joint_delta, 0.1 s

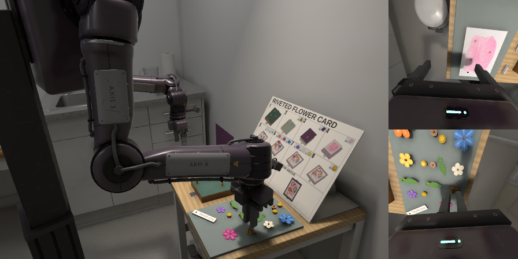R joints -14 9 23 94 -67 -75 49, 329 -338 52, 0 0 -100, -6 -100 0, 14. L joints 26 25 -38 74 -77 -55 86, 452 172 71, 0 0 -100, -31 -95 0, 110. Torso joints 919. Base. Camera -127 -729 567, 55 75 -37, 79 -61 -6

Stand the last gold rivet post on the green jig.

R498507492496511507498500 B500500500
